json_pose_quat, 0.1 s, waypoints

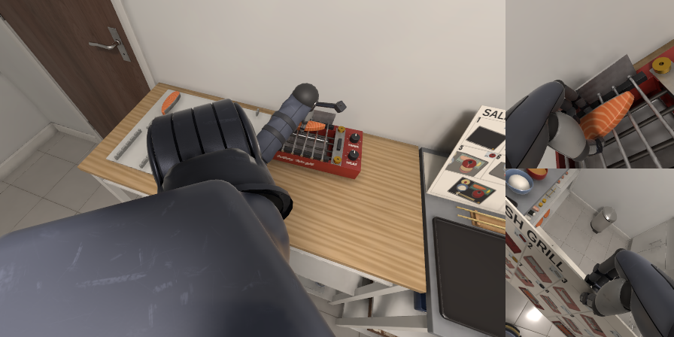R 417 -375 384, -16 14 -98, 73 -65 -21, 0, tips 15 39 124, 21 54 125, 4 50 126, -12 47 121, -27 50 109. L 433 588 96, 1 0 -100, -55 -83 0, 24, tips 15 -18 124, 16 -71 125, 6 -43 68, -10 -40 60, -21 -40 54. Base. Head 73 56. Camera 72 68 696, 17 53 -83, 95 -30 0
{"right": {"position": [0.417, -0.375, 0.384], "rotation": [0.095, -0.908, -0.406, 0.044], "gripper": 0.000, "thumb": [0.015, 0.039, 0.124], "index": [0.021, 0.054, 0.125], "middle": [0.004, 0.050, 0.126], "ring": [-0.012, 0.047, 0.121], "little": [-0.027, 0.050, 0.109]}, "left": {"position": [0.433, 0.588, 0.096], "rotation": [0.000, -0.957, 0.290, -0.004], "gripper": 0.024, "thumb": [0.015, -0.018, 0.124], "index": [0.016, -0.071, 0.125], "middle": [0.006, -0.043, 0.068], "ring": [-0.010, -0.040, 0.060], "little": [-0.021, -0.040, 0.054]}, "base": [0.000, 0.000, 0.000], "head": [1.266, 0.978]}

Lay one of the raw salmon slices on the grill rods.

{"right": {"position": [0.416, -0.375, 0.384], "thumb": [0.013, 0.056, 0.118], "index": [0.020, 0.044, 0.121], "middle": [0.004, 0.046, 0.124], "ring": [-0.012, 0.045, 0.120], "little": [-0.027, 0.049, 0.109]}, "left": {"position": [0.432, 0.588, 0.110], "rotation": [0.000, -0.955, 0.296, -0.004], "gripper": 0.009, "thumb": [0.015, -0.025, 0.123], "index": [0.016, -0.063, 0.123], "middle": [0.006, -0.043, 0.066], "ring": [-0.010, -0.040, 0.059], "little": [-0.021, -0.040, 0.053]}, "head": [1.255, 0.975]}
